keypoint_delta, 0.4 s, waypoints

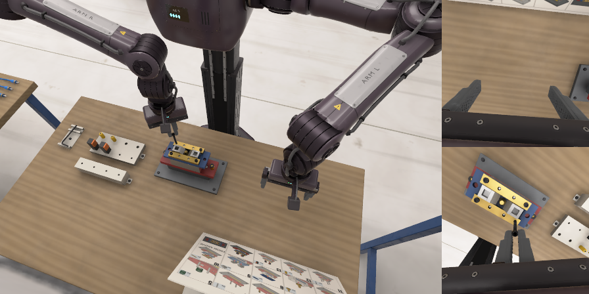R -167 658 430, 0 100 0, -95 0 -31, 8. L 160 685 248, 0 100 0, -95 0 31, 110. Base. Camera 857, -2 87 49, 100 3 0

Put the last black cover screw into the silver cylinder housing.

R500505500492500498508500503 L500500500 B500500500
